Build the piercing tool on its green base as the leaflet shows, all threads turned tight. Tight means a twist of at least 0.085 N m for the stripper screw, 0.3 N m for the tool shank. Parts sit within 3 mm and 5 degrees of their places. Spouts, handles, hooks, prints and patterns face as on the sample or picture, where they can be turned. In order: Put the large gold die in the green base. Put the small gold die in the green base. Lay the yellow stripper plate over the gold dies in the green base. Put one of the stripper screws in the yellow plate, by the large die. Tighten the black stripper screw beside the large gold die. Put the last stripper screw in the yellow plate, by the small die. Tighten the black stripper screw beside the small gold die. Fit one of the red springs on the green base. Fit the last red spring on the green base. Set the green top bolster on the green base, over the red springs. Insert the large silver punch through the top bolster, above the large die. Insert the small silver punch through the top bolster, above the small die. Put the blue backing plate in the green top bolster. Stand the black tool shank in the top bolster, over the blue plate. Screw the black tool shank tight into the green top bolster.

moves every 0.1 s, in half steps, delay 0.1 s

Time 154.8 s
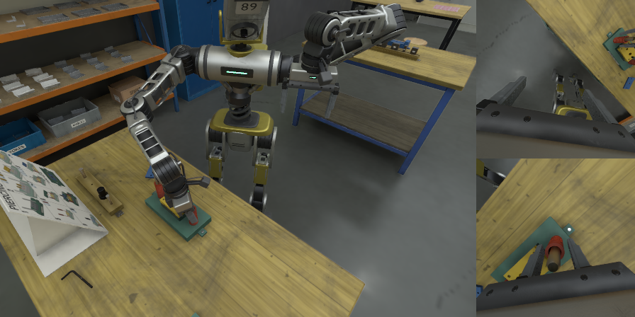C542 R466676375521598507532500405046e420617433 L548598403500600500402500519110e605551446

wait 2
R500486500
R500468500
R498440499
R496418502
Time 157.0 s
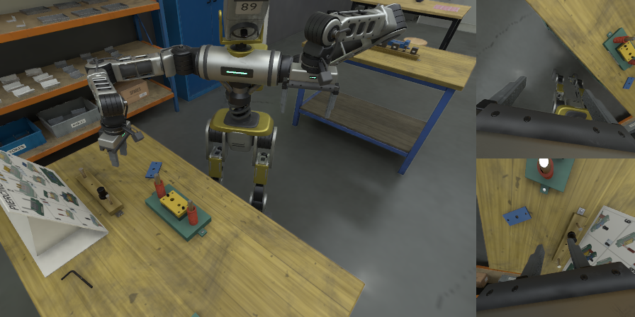C542 R404650411483598504484501401046e380602473 L548598403500600500402500519110e605551446

R483500509500504504500
hold
R500500500
hold
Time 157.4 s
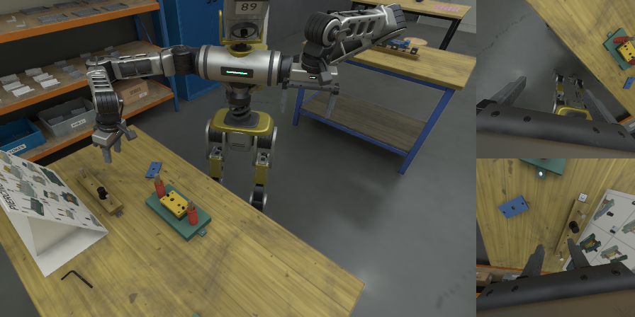C542 R397650415478597505479500402046e378602477 L548598403500600500402500519110e605551446

B500500501
B500500505
B500500513
B500500522
B500500531
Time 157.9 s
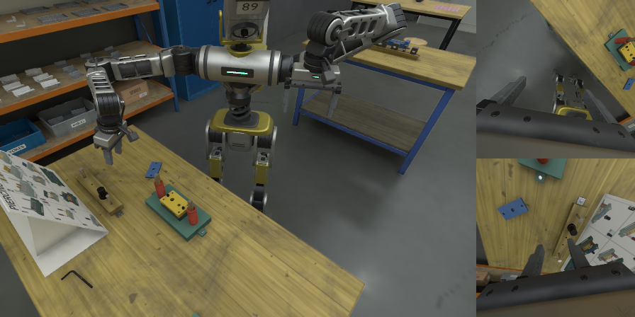C542 R398650413478597504481500402046e379602475 L550598403500600500401500517110e606551448

L502500501 B500500540
R501500498 B500500548
L502500501 B500500555
B500500561
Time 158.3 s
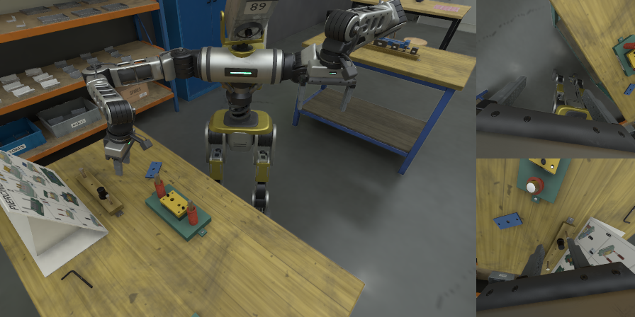C542 R412650398478597501495500400046e383602460 L563598410500600500400500503110e612551460

B500500567
R502500501 L502500501 B500500572
B500500576
B500500578
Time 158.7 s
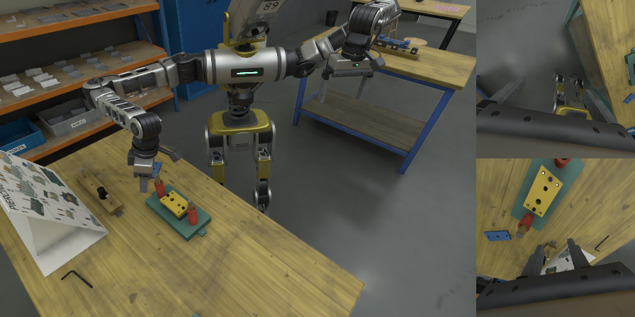C542 R435650381478597497515500401046e394602436 L581598424500600500402500482110e618551482

B500500580
R501500498 B500500581
B500500580
B500500578
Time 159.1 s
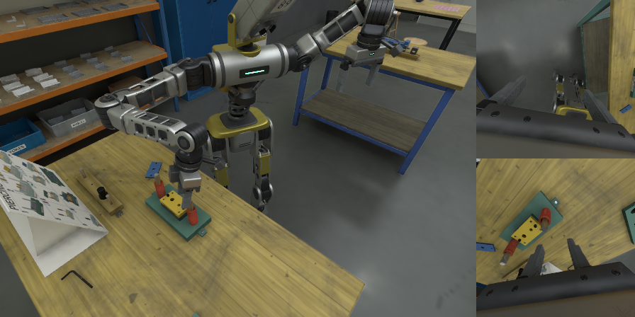C542 R467650367479597491539500408046e413602410 L597598445500600500409500459110e620551510

B500500576
B500500572
B500500567
R497500501 B500500562
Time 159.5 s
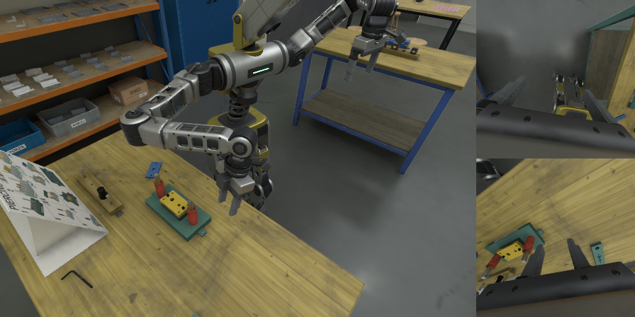C542 R498650361482597487559500419046e437602391 L608598467500600500421500439110e614551536

B500500555
B500500548
B500500540
L499500497 B500500532
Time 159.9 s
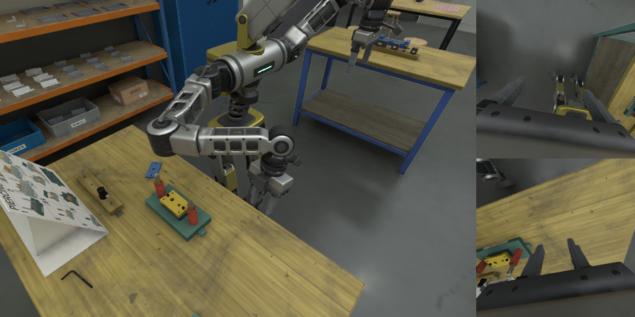C542 R521650362484597484571500430046e456602381 L612598484500600500431500427110e607551554

R498500499 B500500523
B500500514
R498500499 B501500505
B509500500
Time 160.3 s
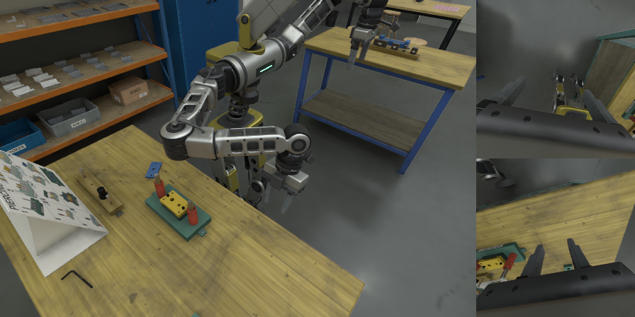C542 R529650363485597483575500434046e465602377 L613598490500600500436500423110e603551561

R498500499 L501500498 B523500499
B537500499
B549500499
B556500499
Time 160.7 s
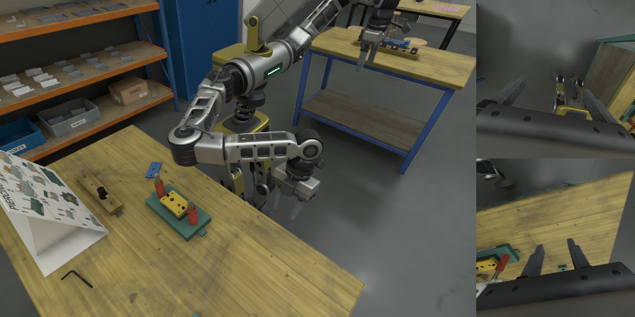C542 R537649355485597483575500434046e472602372 L621597482500600500436500423110e609551555

B559500498
B557500498
B551500499
B541500499
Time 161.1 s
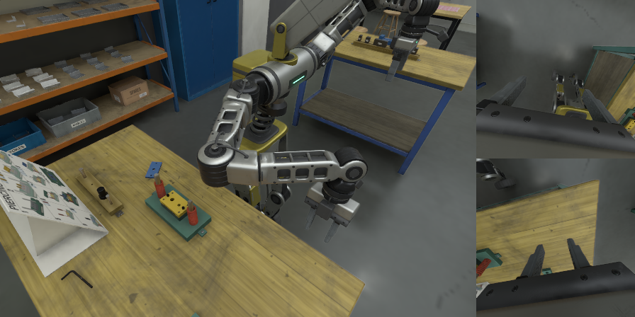C542 R554650341485597483575500434046e490602356 L639598467500600500435500424110e629551538

B528500499
B513500500
hold
hold
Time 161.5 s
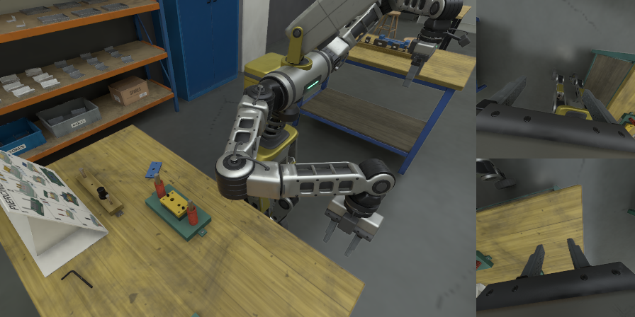C542 R564650332485597483575500434046e500602347 L650598458500600500435500424110e639551529

hold
hold
hold
hold
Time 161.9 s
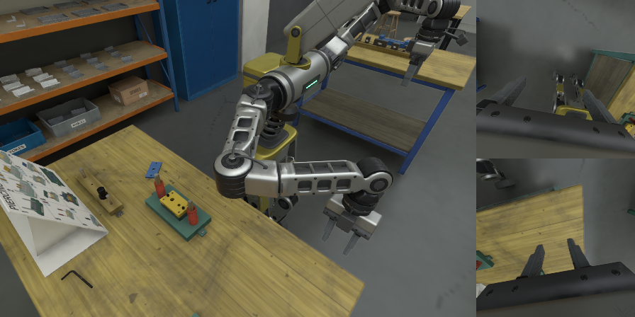C542 R564650332485597483575500434046e500602347 L649598458500600500435500424110e639551530

R500488500
R497476498
R487464495
R474462489500500500532
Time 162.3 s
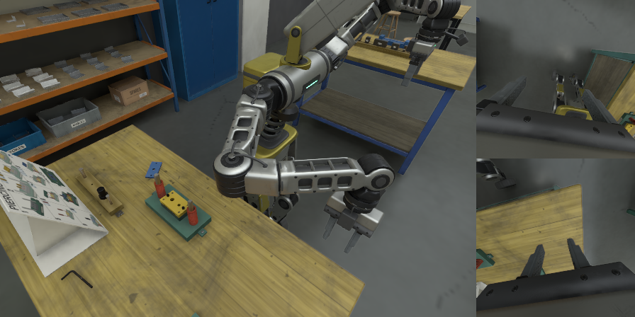C542 R563646332485597483575500434046e500601347 L649598458500600500435500424110e639551530

R452476476
R428498464
R415518458
R414528457
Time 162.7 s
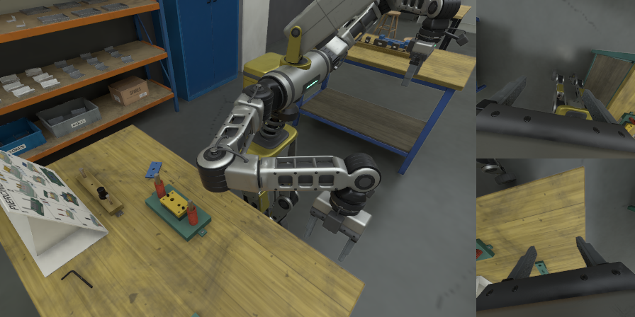C542 R551643326485598483575500434078e491600350 L649598458500600500435500424110e639551530

R412530456
R412530456
R412530456
R411530454499502502500
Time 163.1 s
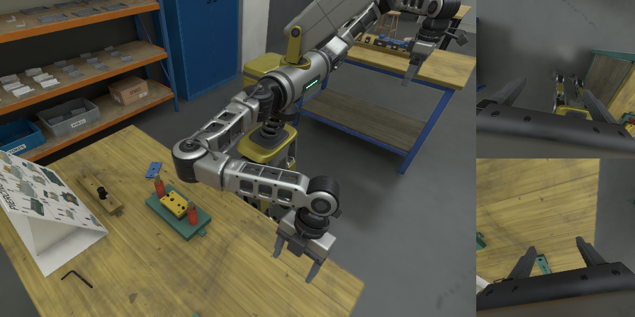C542 R534648318486598483575500434078e477600357 L649598458500600500435500424110e639551530

R410530455
R412530456
R414530457
R414530457
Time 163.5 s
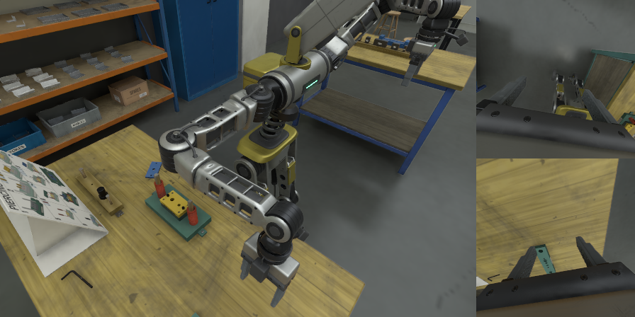C542 R512656307485597483574500433078e468599363 L649598458500600500435500424110e639551530

R412530456
R412528456
R412530456e492504505
R413530455e498506499
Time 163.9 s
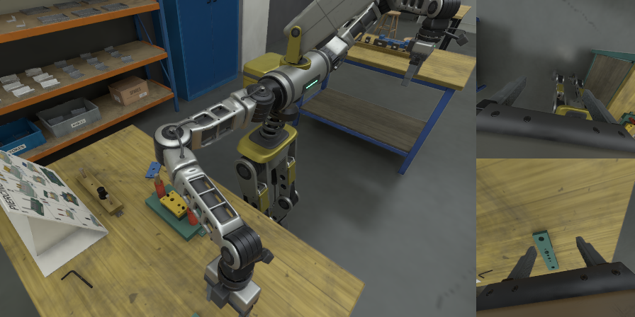C542 R493663297485597484574500433078e464598367 L649598458500600500435500424110e639551530

R413528455e506506494
R414530457500502500500
R419536461
R428542464
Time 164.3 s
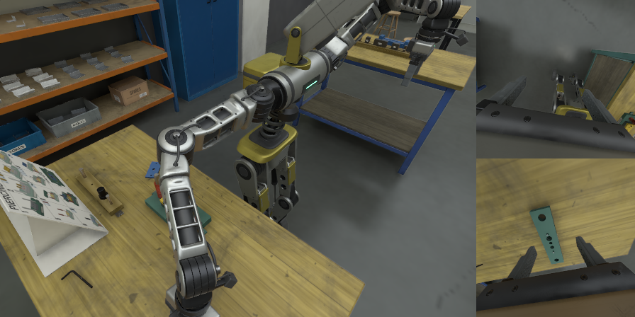C542 R473669288485598484574500432078e465599366 L649598459500600500435500424110e639551530

R452548476
R476550486
R491540495
R498526499
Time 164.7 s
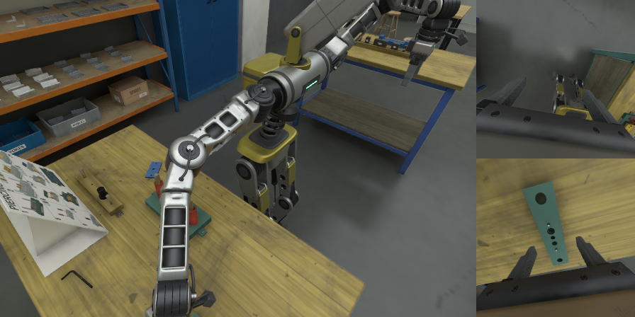C542 R464680283485598484574500433078e472602360 L649597458500600500435500424110e639551530

R500512500
R502504501
hold
R500500500
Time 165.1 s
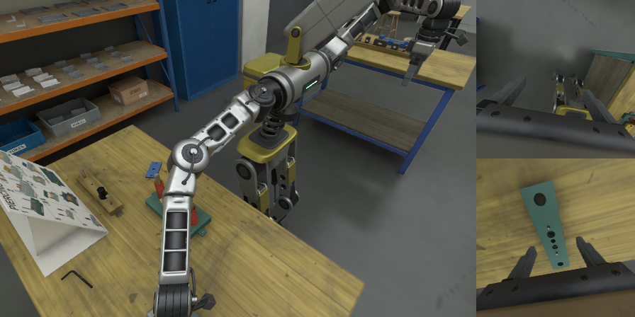C542 R464682283485597484574500432078e473603359 L649598458500600500435500424110e639551530

hold
hold
R496510500
R490522501
R490532501
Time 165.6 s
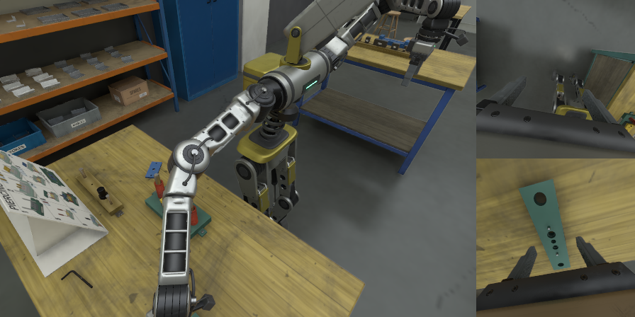C542 R463684283485597484574500432078e473603359 L649598459500600500435500424110e639551530

R496536500
R498528499
R500518500
R500510500
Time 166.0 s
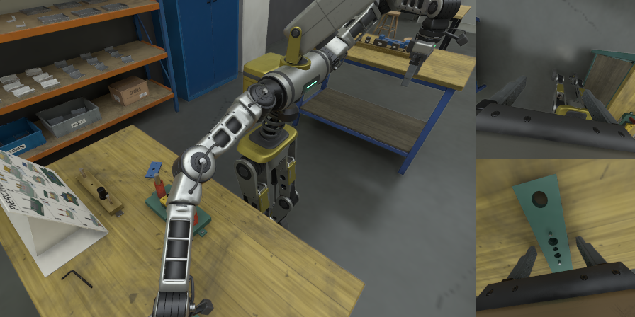C542 R462690283485597484574500432078e476606357 L649598458500600500435500424110e639551530

hold
hold
hold
R500498500500500500460
R500498500500500500460
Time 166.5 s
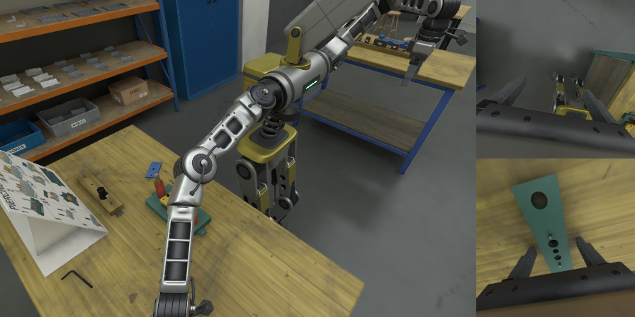C542 R462691283485597484574500432078e477607357 L649598458500600500435500424110e639551530

R500500500500500500460
R500500500498500499490
R500500500498500499490
R500500500500500500490
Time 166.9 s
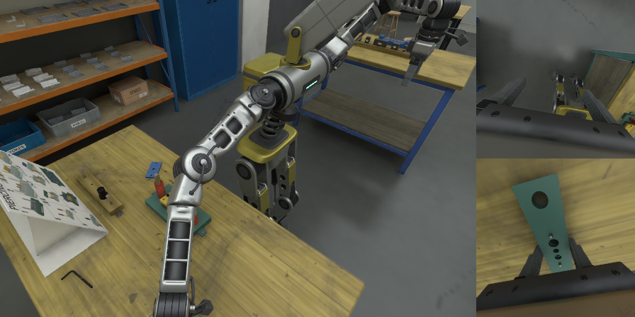C542 R462691283485597483574500432050e477607357 L649598458500600500435500424110e639551530

hold
R500500500498500499500
hold
hold
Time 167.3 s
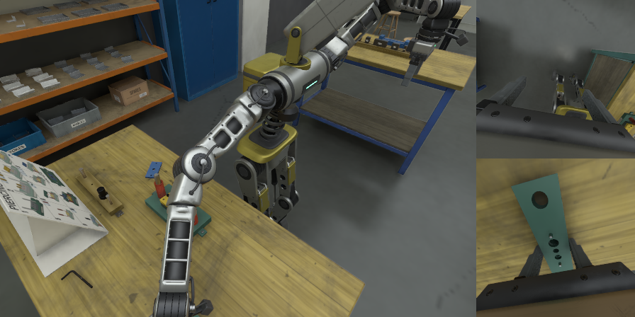C542 R462691283485597483574500433050e477607357 L649598458500600500435500424110e639551530

hold
R500488500
R502474501500498500500
R509448505500492500500
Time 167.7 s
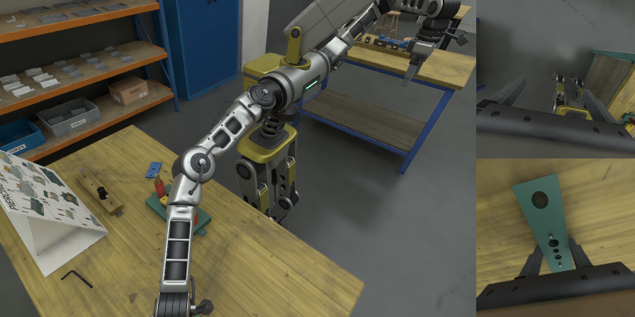C542 R463690283485598484574500433050e476606357 L648598458500600500435500424110e639551530

R522430513502486501500
R545426527504470500500
R565438539509456501500
R575456545510448499500
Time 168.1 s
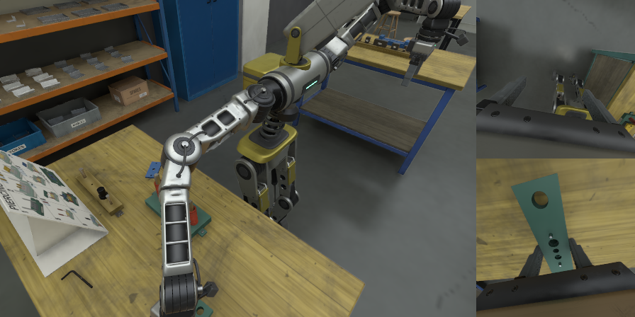C542 R469678287487598485585503447050e469601362 L648597458500600500435500424110e639551530

R579468547510446499500
R580472550510444499500e483498517 Le500498500
R581472548510444499500e487502513
R581472548508444498500
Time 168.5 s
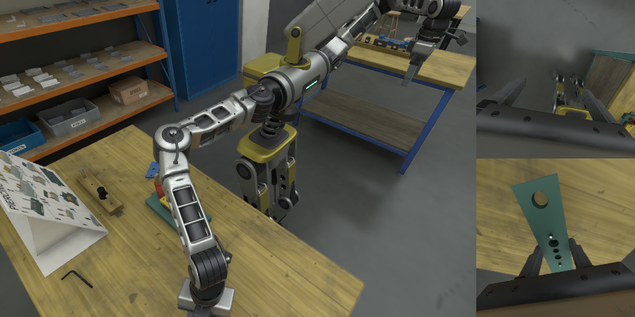C542 R486672298493599488599506486050e463598368 L649597458500600500435500424110e639551530

R580472550508444498500
R580470550507444497500
R581472548506444494500
R581472548506444494500
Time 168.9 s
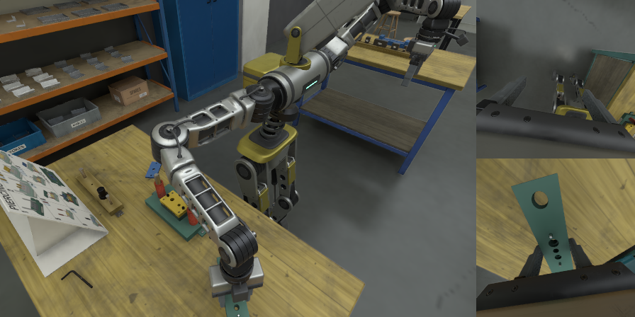C542 R503668308499600492596504529050e462598369 L649597458500600500435500424110e639551530

R581472548505444496500
R581472548503446495500
R580472550503446495500
R578470549501444494500
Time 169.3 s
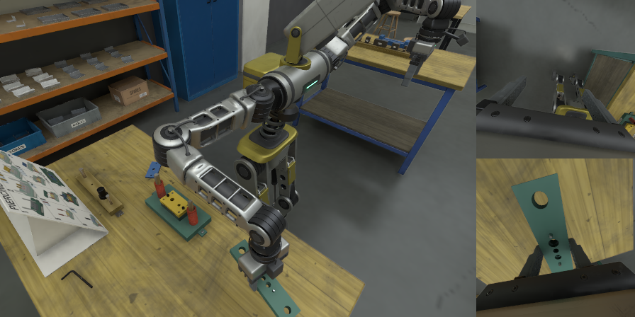C542 R520663318505600497576499565050e463598368 L649597458500600500435500424110e639551530

R578470549500444493500
R579470547501446491500
R578472549501446491500
R578472549498446492500
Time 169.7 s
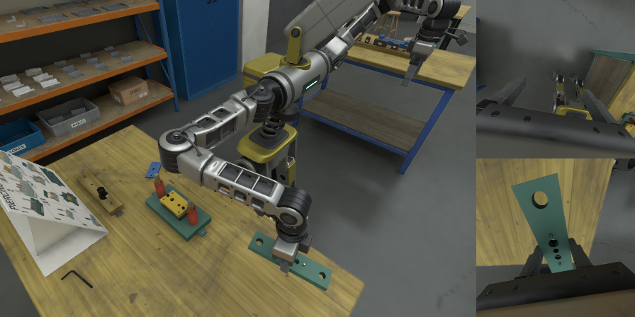C542 R537658329511599501541495591050e467599364 L649597458500600500435500424110e639551530

R576470548496446491500
R577470546497446489500
R576472548497446489500
R574472547495448490500e544498473 Le501500498
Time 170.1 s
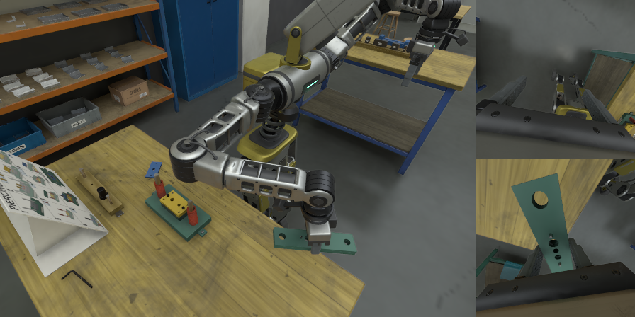C542 R554654339516599504500495600050e475600358 L649598458500600500435500424110e639551530

R568472543495454490500
R550476530496466491500
R530484520499478495500
R513490510499490497500
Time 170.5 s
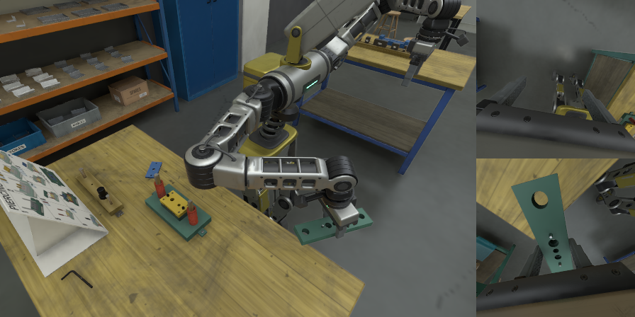C542 R567650347521598507469500595050e484600353 L649598458500600500435500424110e639551530

hold
hold
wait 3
R499490502
hold
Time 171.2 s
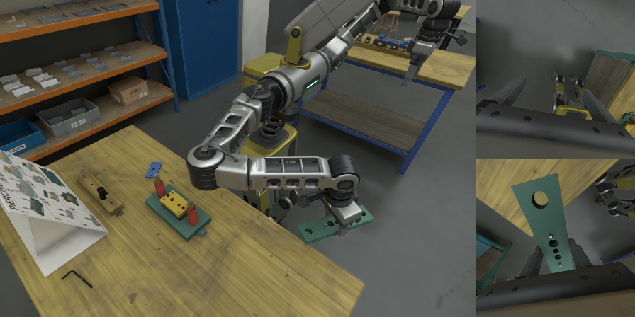C542 R568650348521598508466500594050e485601352 L649598458500600500435500424110e639551530

hold
hold
B499500498
B499500492
B500500482
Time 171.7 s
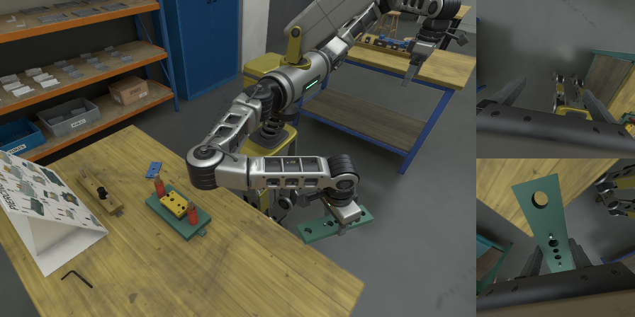C542 R567650348521598507467500594050e485601353 L649598458500600500435500424110e639551529

B501500473
R498494499 B500500464
R497492501 L500500500 B500500456
B500500448
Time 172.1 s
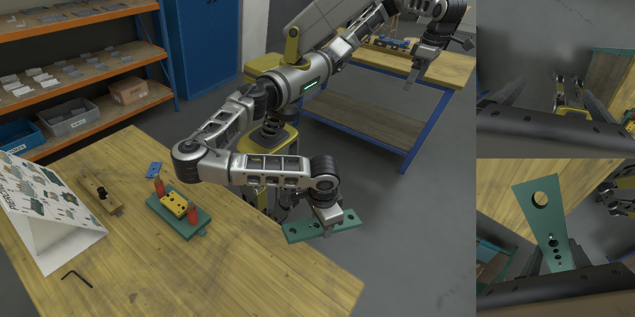C542 R558650346521598506474500597050e476601357 L648598450500600500430500429110e643551522

R497492501 B500500441
L500500500 B500500435
B500500431
B500500427
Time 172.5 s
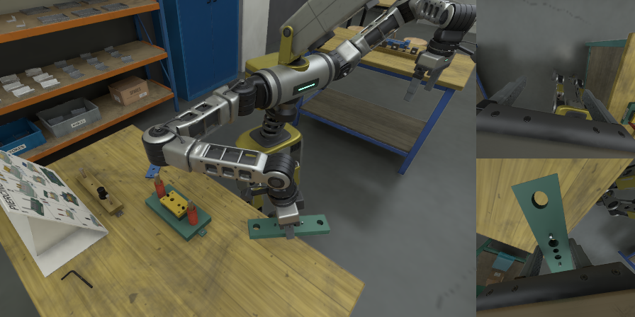C542 R532650346522598501494500600050e457600371 L641598429500600500417500445110e651551503

R499492502 L499500502 B500500423
B500500420
B500500419
B500500420
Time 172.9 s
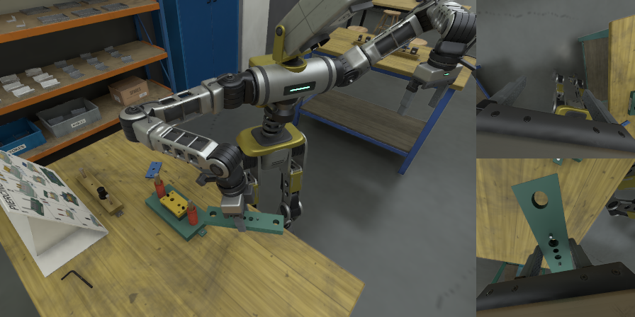C542 R507650351522598497515500599050e436600394 L630598409500600500407500463110e655551477

B500500421
B500500423
B500500427
B500500431
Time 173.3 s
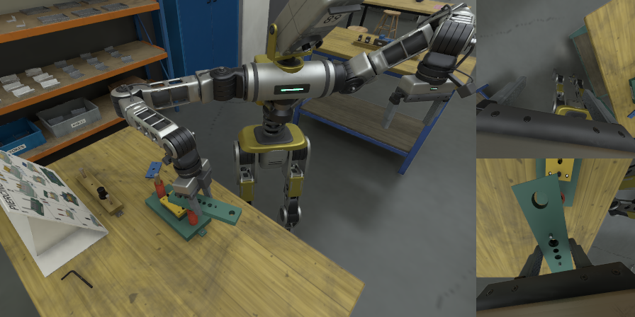C542 R479650363521597492538500592050e420600422 L613598390500600500401500487110e653551450

B500500436
B500500442
R502492501 B500500450
B500500458
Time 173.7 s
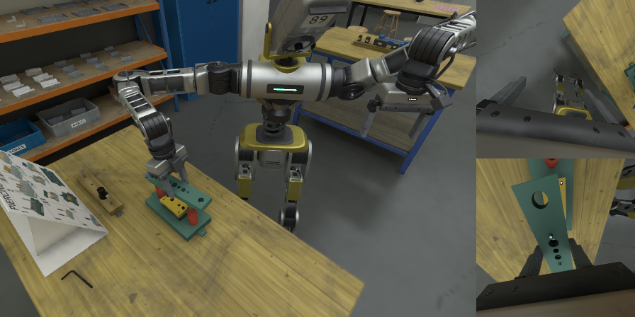C542 R457650379518597487557500582050e413600447 L594598377500600500400500508110e647551428

B500500466
R503492499 L503500502 B500500474
B500500483
R503492499 L503500502 B500500492
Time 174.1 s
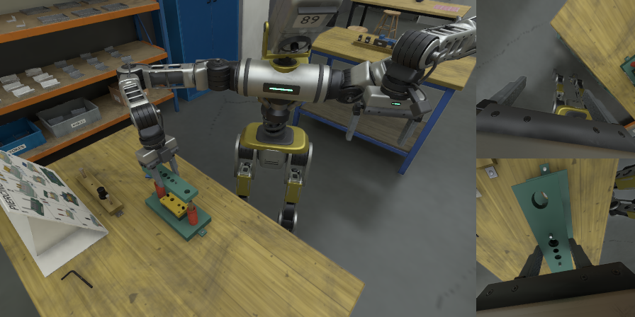C542 R449650388517597486565500576050e411600461 L585598373500600500402500518110e642551417

hold
hold
hold
hold
R502484504
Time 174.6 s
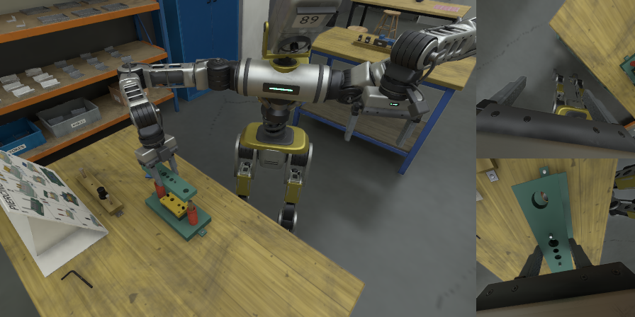C542 R449650388517598486565500576050e411601463 L584598372500600500402500519110e641551416

R508476507
R523478523
R540488538500498500500
R542500539
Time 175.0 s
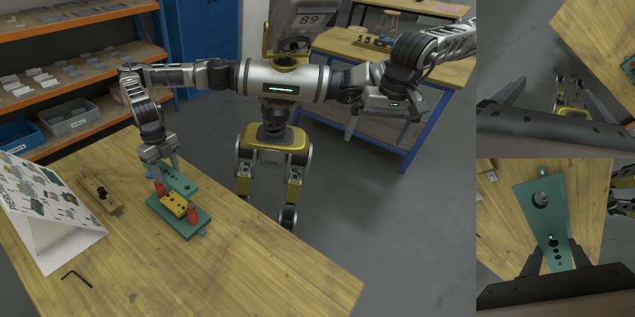C542 R451647390517597485565500576050e411600464 L584598372500600500402500519110e641551416

R533508531498498499500
R517514517
R508512507
R499504502
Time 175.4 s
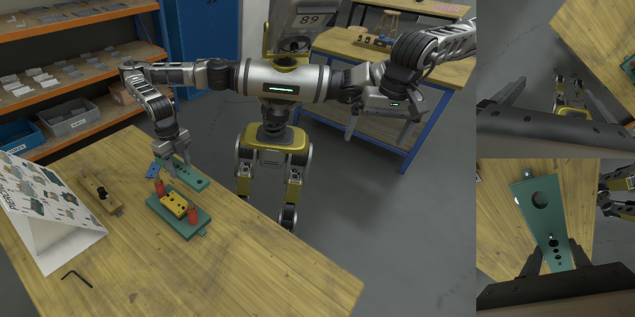C542 R458650397517597485564500576050e411600467 L584598372500600500402500519110e641551416

R500496500
hold
hold
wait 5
R492492490
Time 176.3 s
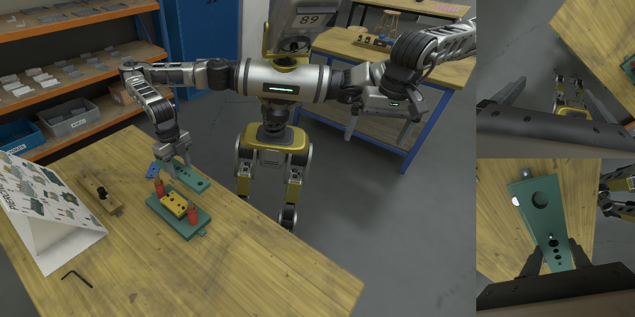C542 R458652397517597485564500576050e411601467 L584598372500600500402500519110e641551416

R482494480500502500500
R471496466
R467500462498502499500
R474510470498502499500
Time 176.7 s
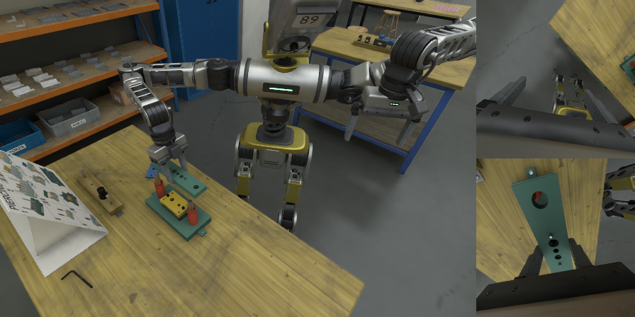C542 R454652393517597486565500576050e411601464 L584598372500600500402500519110e641551416

R487518487
R495516497
R500510500
R502512501
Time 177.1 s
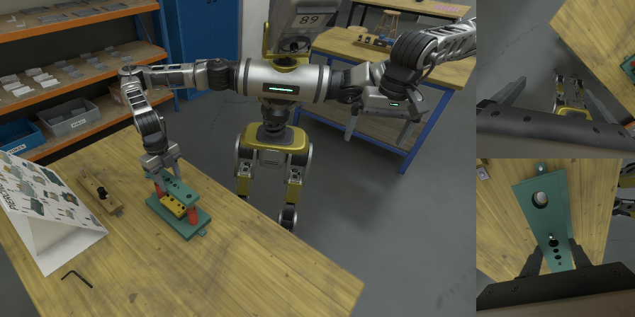C542 R450657388517597485566500575050e411602462 L584598372500600500402500519110e641551416

R502514501
R500516500
R502518501
R502520501
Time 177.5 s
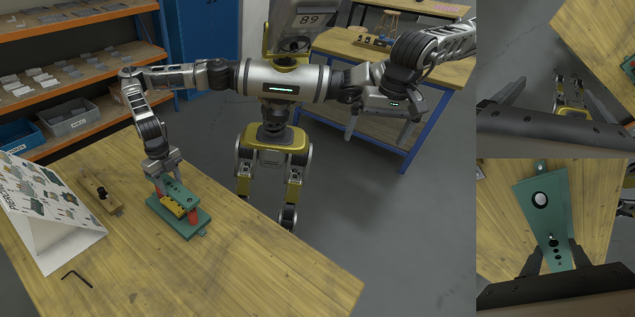C542 R450661388517597485566500575050e411603462 L584598372500600500402500519110e641551416

R500518500
R500516500
R500510500
hold
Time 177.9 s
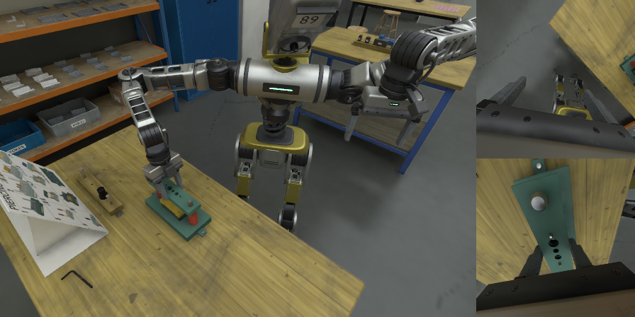C542 R450667388517597485566500575050e412604462 L584598372500600500402500519110e641551416

hold
hold
R502506501500500500516
hold
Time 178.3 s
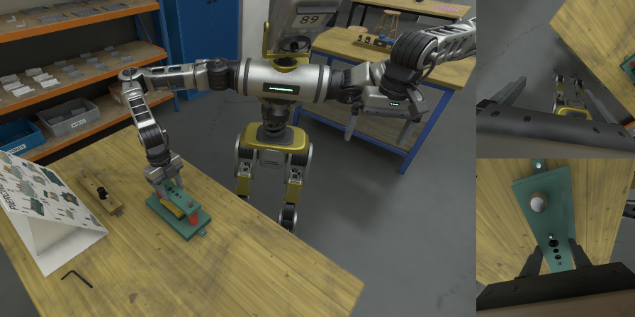C542 R450667388517597485566500575050e412605462 L584598372500600500402500519110e641551416

hold
hold
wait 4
R498500499
hold
